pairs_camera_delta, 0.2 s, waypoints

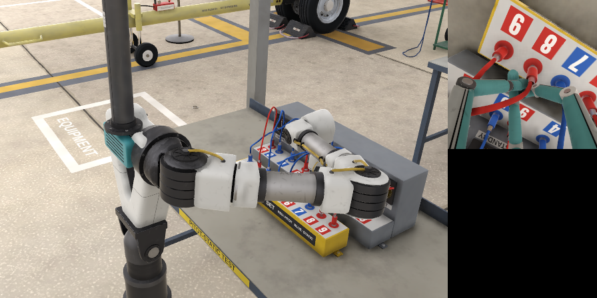R 322 177 1538, 18 85 50, -53 -34 77, 17, tips 0 7 191, -20 0 187, 5 -17 191. Base. Camera 1020, 1 -87 -49

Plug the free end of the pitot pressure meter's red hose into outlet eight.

position x=-10 y=+7 z=+4 rotation rx=-0.7 ry=-1.1 rz=+0.9 grip=+33 thumb thumb_x=+0 thumb_y=+18 thumb_z=-7 index index_x=-8 index_y=-16 index_z=-8 middle middle_x=+28 middle_y=-2 middle_z=-16 | base forward=+0 left=+1 turn_left=+0.0
